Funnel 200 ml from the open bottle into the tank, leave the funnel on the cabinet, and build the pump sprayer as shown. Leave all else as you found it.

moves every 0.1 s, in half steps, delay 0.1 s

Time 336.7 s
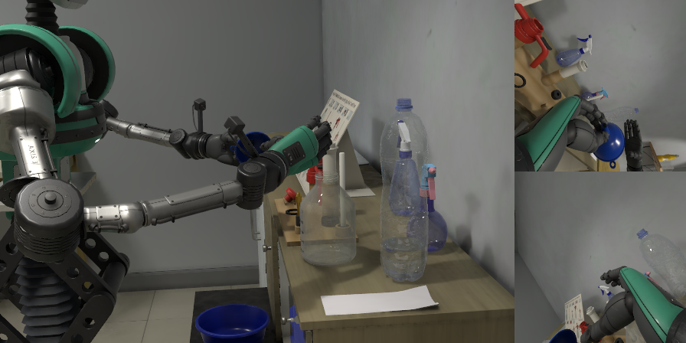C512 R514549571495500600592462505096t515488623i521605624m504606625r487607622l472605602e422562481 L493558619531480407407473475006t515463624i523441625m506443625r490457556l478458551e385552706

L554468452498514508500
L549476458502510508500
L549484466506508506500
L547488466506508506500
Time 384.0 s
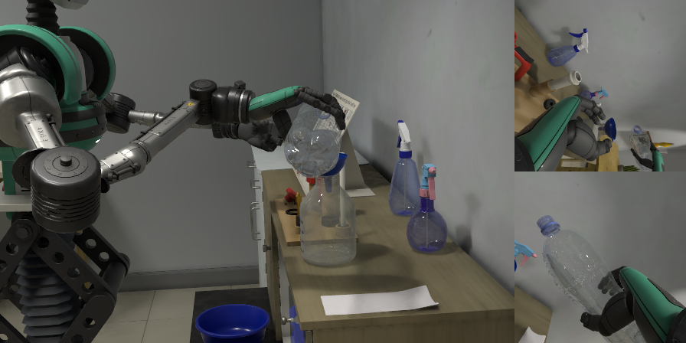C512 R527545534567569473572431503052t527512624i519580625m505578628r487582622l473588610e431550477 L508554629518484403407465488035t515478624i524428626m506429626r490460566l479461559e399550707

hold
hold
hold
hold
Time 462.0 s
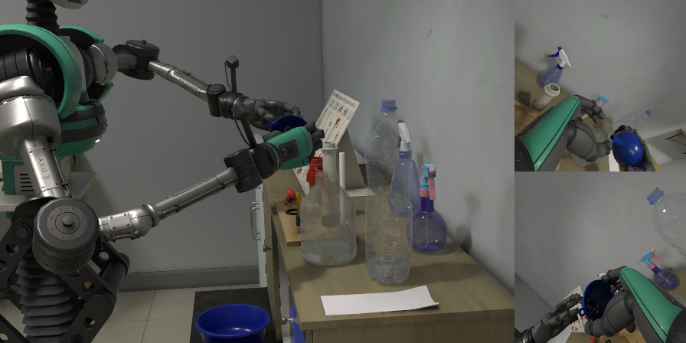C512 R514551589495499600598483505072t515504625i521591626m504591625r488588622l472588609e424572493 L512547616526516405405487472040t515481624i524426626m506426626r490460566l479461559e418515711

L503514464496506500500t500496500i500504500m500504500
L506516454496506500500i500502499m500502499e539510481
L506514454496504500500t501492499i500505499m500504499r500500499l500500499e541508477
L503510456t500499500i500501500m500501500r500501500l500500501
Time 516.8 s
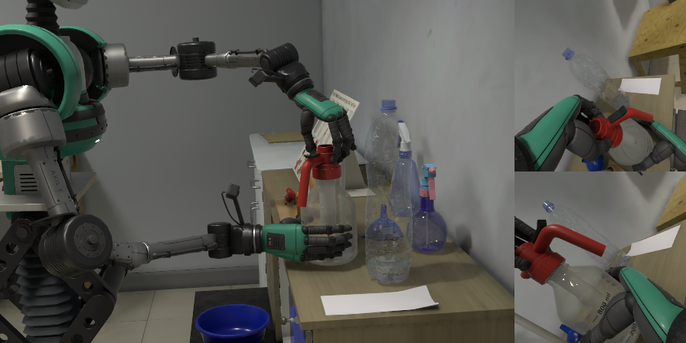C512 R531598579583500555555499417096t515486622i522610622m504609623r488608621l472606601e420583515 L531562579506600502426503568034t515477624i521429625m503427626r488435622l473412610e462515663

L500498506500566502500
L500498504500568502500m502519492
L500498504500566500500
L500498504500566500500
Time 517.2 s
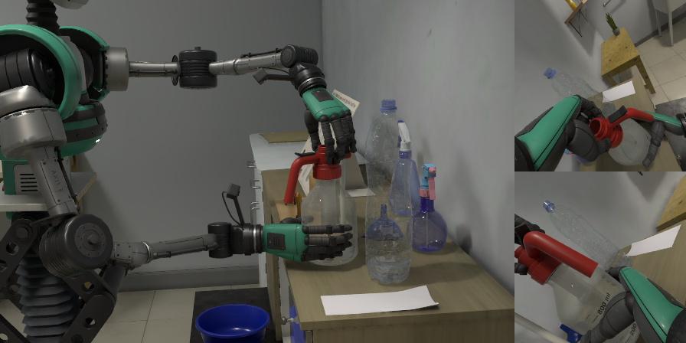C512 R531598579583500555555499417096t515486622i522609622m504609623r488608621l472606601e421583516 L531562579506600499466503594034t515477624i521429625m503426626r488435622l473412610e462521662

L500498504500562500500
Rt500510502i499491503l500497502 L500498502500552500500
L500498502502538500500
L500496502502522500500
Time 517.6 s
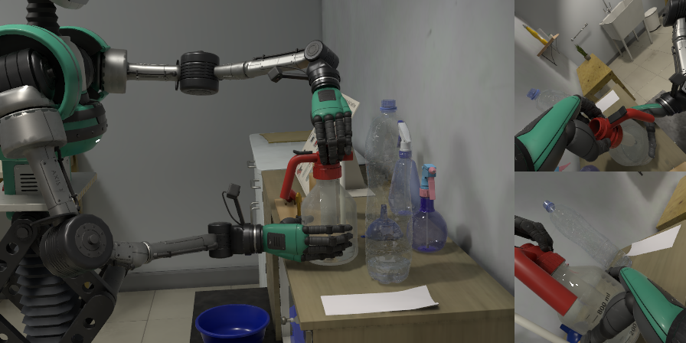C512 R531598579583500555555499417096t515486622i522609622m504609623r488608621l472605602e421583516 L531562580505600497506503600034t514477624i521429625m503426626r488435622l473412610e464523651

Lr500506498
hold
hold
L500500500t502480495i500513498m501510497r500502500
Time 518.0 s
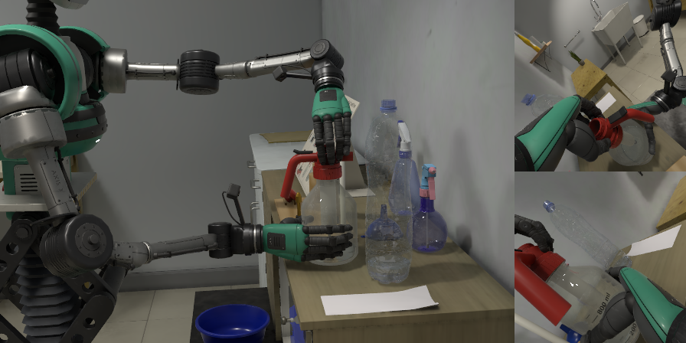C512 R531598579583500555555499417096t515486622i521610622m504609623r488608621l472605602e421583516 L531562580504600497512503599034t514477624i521429625m503426626r487436622l473412610e464522647

L500500498t500499500i500500501m500500501r500499500l501500500
Lt500501500i500499500m500499500r500498500l500499500
Lt500501500i500498499m500498500r500498500l500498499
Lt500501499i500498499m500497499r500497500l500497499
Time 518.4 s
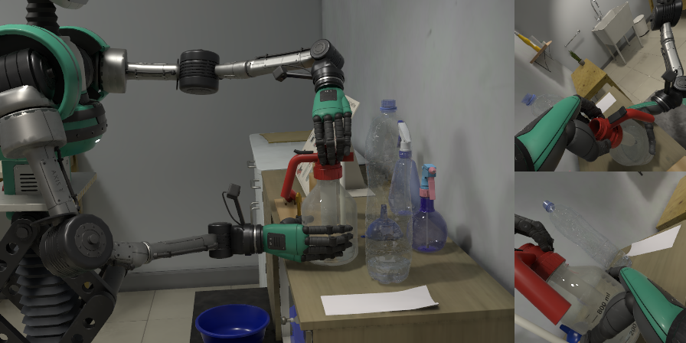C512 R531598579583500555555499417096t515486622i521610622m504609623r488608621l472605602e421583516 L532562580504600497512503599038t514479624i521427626m503426627r487435622l473412610e464522646

L500500500t500502500i500498500m500496500r500497500l500496499
Lt501508500i500493500m500493499r500488500l500494498
Li500495500m500497499
Lt501505500i500497500r500490500l500496498
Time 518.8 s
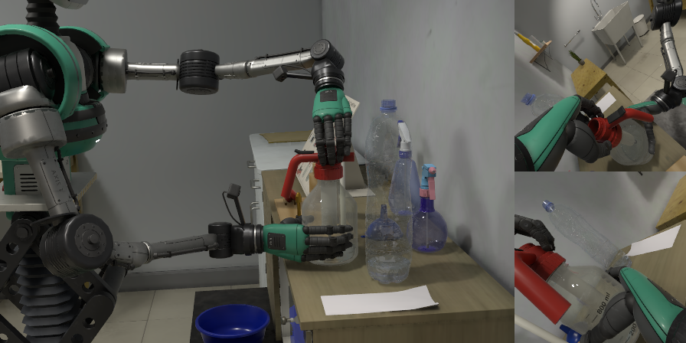C512 R531598578583500555555499417096t515486622i521610622m504609623r488608621l472605602e421583516 L532563580504600497512502599047t514483624i521422626m503420626r487427622l473408608e464522646

L500496500t500502500i500499500m501500500r500494500l499497499
L498476500t500506500i500494500m501494500r500491500l499493497
L498456500500498500500t500512500i500488500m500488500r500487500l500493497e502474504
L500446498498488498500t500517500i500484500m500484500r500484500l500492496
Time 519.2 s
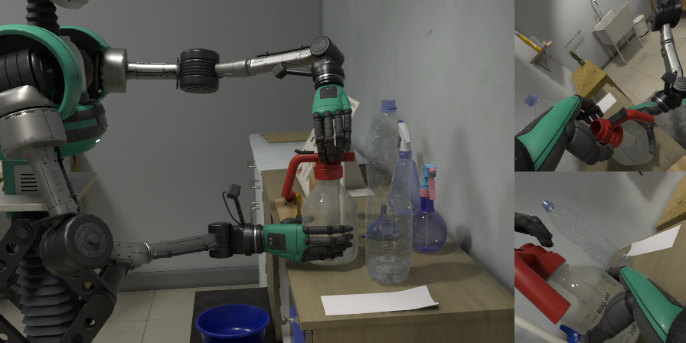C512 R531598578583500555555499417096t515486622i521610622m504609623r488608621l472605602e421583516 L532560580504600497512503599057t515489624i521417626m504417625r487416622l472403606e464521646

Rt498510502l501497502 L500452498496476496500t500518500i500485500m500483500r500483499l500494497
L498468498492462496500t501516499i500485499m500484500r500485499
L498484496490450494500m500490500
L498494494488444492500r500495500
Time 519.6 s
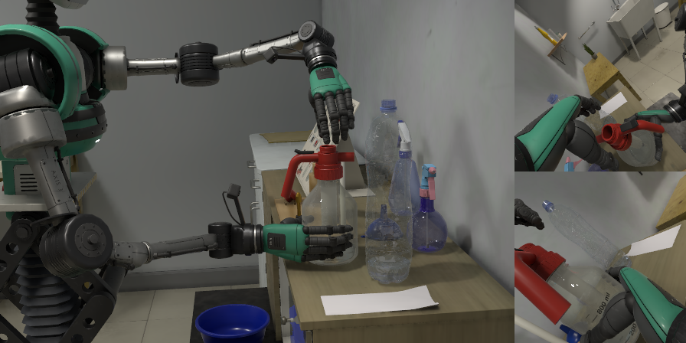C512 R531598578583500555555499417096t515486622i521610622m504609623r488608621l472605602e421583516 L532551579508600495491506599096t515510624i521397625m504396626r487396621l472397603e464518653

L498496492488444492500e486488562
L498496494488444494500e488480548
L498494492490442494500
L498496492490442494500
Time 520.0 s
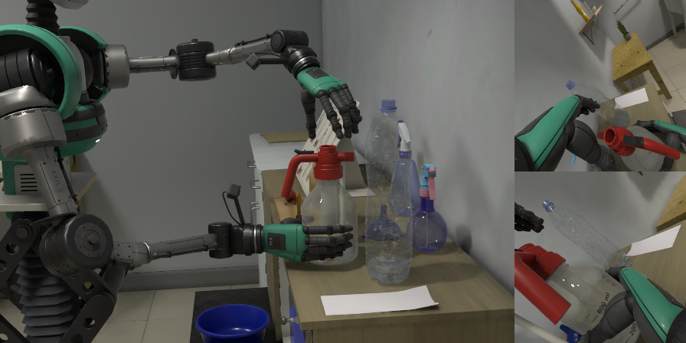C512 R531598579583500555555499417096t515486622i521610622m504609623r488608621l473605602e421583516 L532551578517598493453514587096t516512623i521395624m504394626r487393622l472396603e461516666

L498494492488442492500
L498496492488442492500
L498496492490442494500
L500494490490442494500
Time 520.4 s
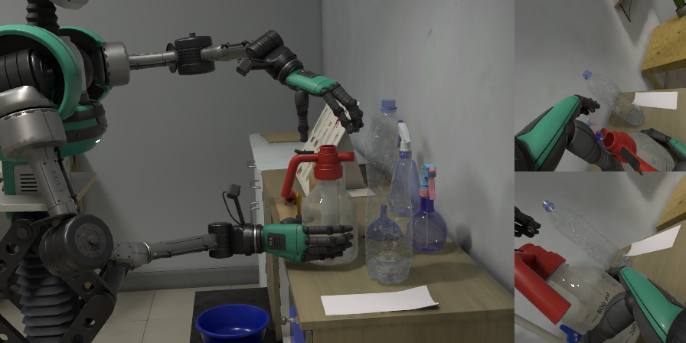C512 R531598579583500555555499417096t515486622i521610622m504609623r488608621l472605602e421584516 L533550576526596495423524559096t516512623i521395624m504394626r487393622l472396603e460512668

L500494490490442492500
L500496492490442492500
L500496492492442494500e512496444
L502496492492440494500e510492436
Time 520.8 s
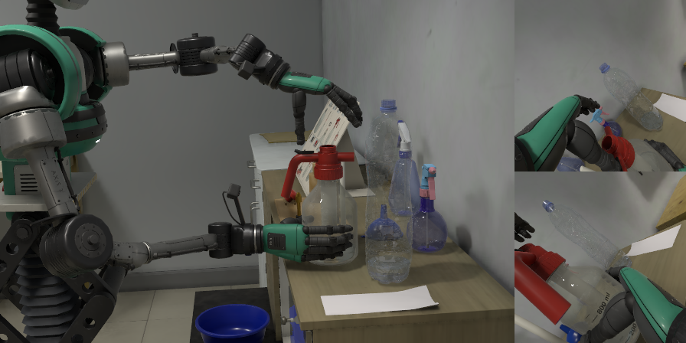C512 R531598579583500555555499417096t515486622i521610622m504609623r488608621l472605602e421584516 L533548575533595500408532522096t516512623i521395624m504394626r487393622l472396603e462512662

L502498490492442492500
L500516492492450494500
L498536496494462496500
L494546512498478498500
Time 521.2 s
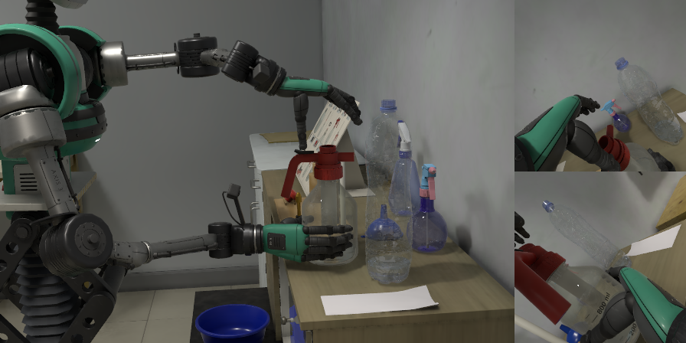C512 R531598578583500555555500417096t515486622i521610622m504609623r488608621l472605602e421583516 L533550573536593507408537485096t516512623i521395624m504394626r487393622l472396603e464513649

L489546528
L488530552500498500500
L492514568e494500566
L510502574e492492564
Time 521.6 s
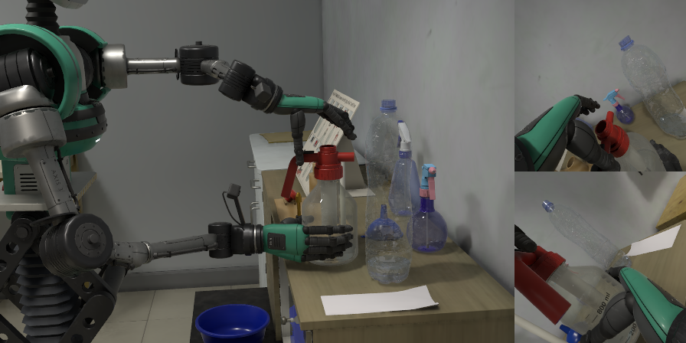C512 R531598578583500555555499417096t515486622i521610622m504609623r488608621l472605602e421583516 L531557581537593508410538479096t516512623i521395624m504394626r487393622l472396603e464517651

L528500571t498500500
L546500560
L560500546
L571500526t497498500
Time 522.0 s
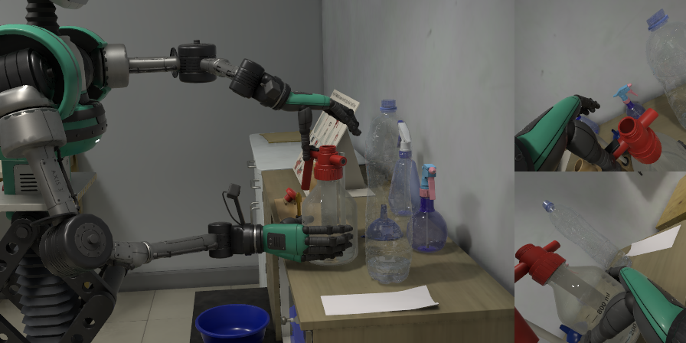C512 R531598579583500555555499417096t515486622i521610622m504609623r488608621l473605602e421583516 L536558593537593508410538479096t517513623i521395624m504394626r487393622l472396603e462517663

L576498507e507498472
L573498482e510498450
L567498464t499498501e510500432
L554498446
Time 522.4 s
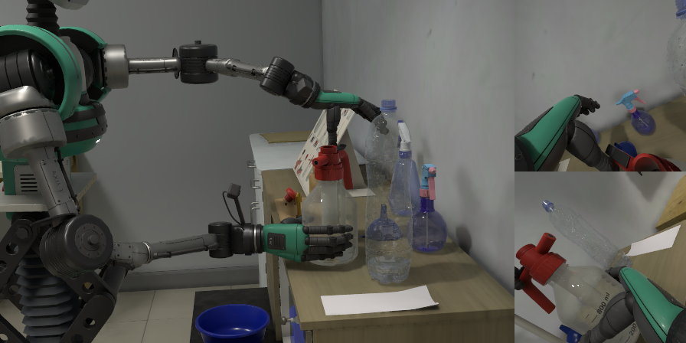C512 R531598578584500555555500416096t515486622i521610622m504609623r488608621l473605602e421584516 L553558595536593509409537479096t513513622i521395624m504394626r487393622l472396603e463517658

L538498433t501497501
Rt497510502i500491503m499498501r501496501 L519498423t502497501
L499500420t503497501
L477500423t504499501
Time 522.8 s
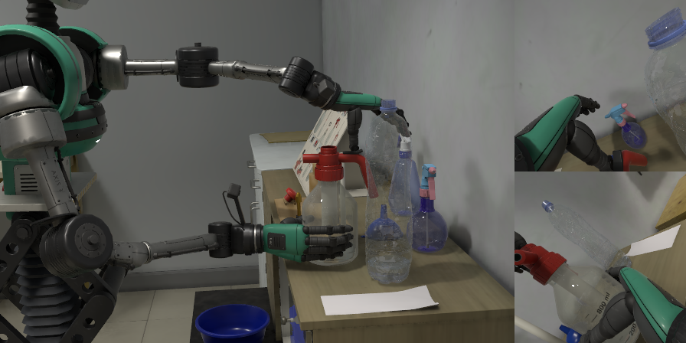C512 R531598578584500555555500416096t516486622i521610622m504609623r488608621l472605602e421584516 L560558582536593509409537479096t512511623i521395624m504394626r487393622l472396603e465518640

L458500433
L442500450t504501500e498494486
L431502468t503501499e502492510
L424500489t502502499e505492532
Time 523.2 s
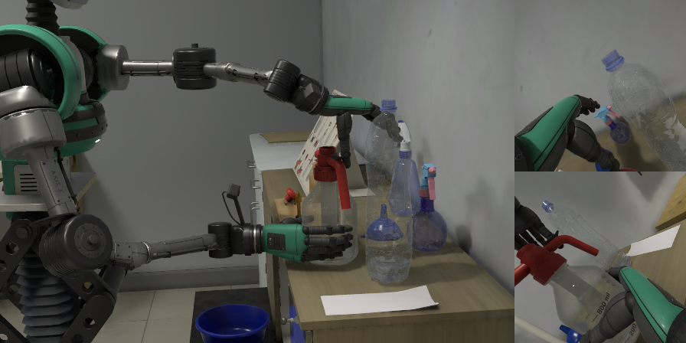C512 R531598578584500555555500416096t515486622i521610622m504609623r488608621l472605602e420583516 L553558570536593508410537479096t515509624i521395624m504394626r487393622l472396603e464518632

L424502507t501503499
L429500530t500504499
L440500548t499503499
Rt497510502m501499500l500497502 L456500565t498501499
